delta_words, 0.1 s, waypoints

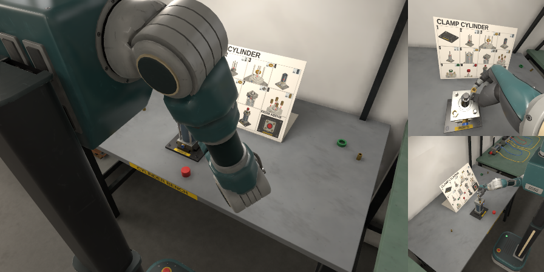R -61 576 799, -24 90 37, 84 0 54, 2, tips 13 35 124, 16 58 125, 7 45 63, -10 42 56, -22 42 51. Base. Camera 771, -4 67 74, 100 6 0

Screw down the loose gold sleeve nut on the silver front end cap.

R left 1 down 1 away 1 tipnear 1 ccw 8 close 2t500499500i500499500m500500500r500500500l501499501 B500500500
